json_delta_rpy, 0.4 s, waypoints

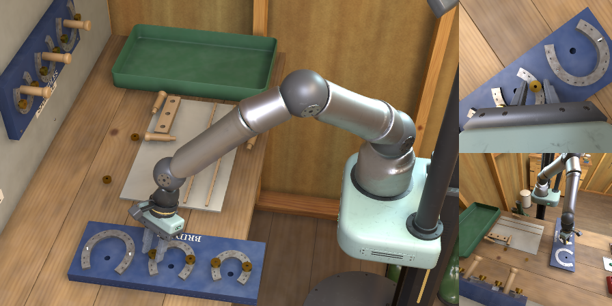R 575 339 55, 17 31 -93, 87 -49 0, 33. Base. Camera 193 1322 1373, 14 -71 -69, -98 -19 0

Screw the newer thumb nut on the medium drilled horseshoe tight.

{"arm": {"position": {"x": -0.4, "y": -0.2, "z": -0.7}, "rotation": {"roll": -16.3, "pitch": 9.2, "yaw": -1.6}}}
